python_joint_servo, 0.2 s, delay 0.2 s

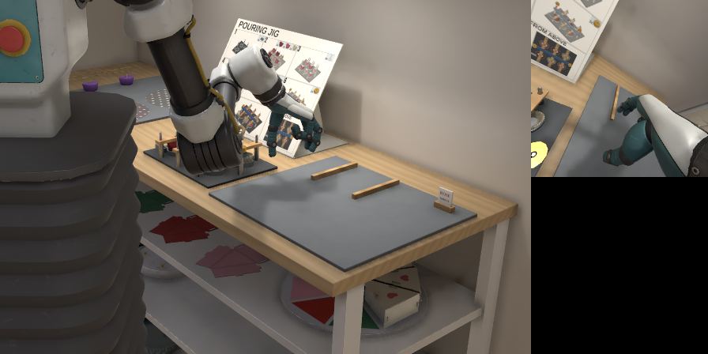R joints 15 16 85 -17 -82 62, 477 -426 891, 0 0 -100, 44 -90 0, 77, tips 15 2 125, 23 94 126, 6 96 125, -10 41 66, -21 39 59. Torso joints 438. Base. Camera -1043 -349 1447, 92 -1 -38, -1 -100 1
arm.servo_j([0.260, 0.274, 1.487, -0.297, -1.438, 1.075])
arm.gripper.move(0.077)
arm.move_thumb(0.015, 0.002, 0.125)
arm.move_index(0.023, 0.094, 0.126)
arm.move_middle(0.006, 0.096, 0.125)
arm.move_ring(-0.010, 0.041, 0.066)
arm.move_little(-0.021, 0.039, 0.059)
torso.move(0.438)
base.move(0.000, 0.000, 0.000)

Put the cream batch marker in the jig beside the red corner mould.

arm.servo_j([0.130, 0.552, 1.539, -0.010, -1.345, 1.066])
arm.gripper.move(0.045)
arm.move_thumb(0.015, 0.020, 0.125)
arm.move_index(0.023, 0.077, 0.126)
arm.move_middle(0.006, 0.077, 0.126)
arm.move_little(-0.021, 0.039, 0.060)
